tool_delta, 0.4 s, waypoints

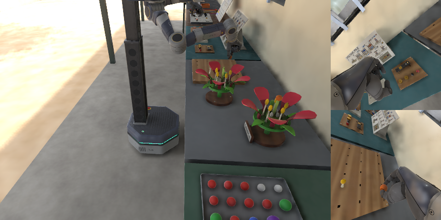R 412 511 1303, 1 100 0, 62 -1 78, 7, tips 16 33 124, 16 64 125, 7 45 65, -10 43 57, -22 41 52. L 267 407 1946, -1 100 0, -100 -1 9, 11, tips 17 -28 107, 17 -65 108, 6 -43 74, -10 -40 66, -21 -39 59. Base. Camera 1519, -1 58 81, 100 2 0

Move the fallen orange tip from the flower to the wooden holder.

R504514584500502493493t500506498i501495499m500500500r500500500l501499501 L500500500500500500501t500500500i501500500m500500500r500500500l500500500 B500500500
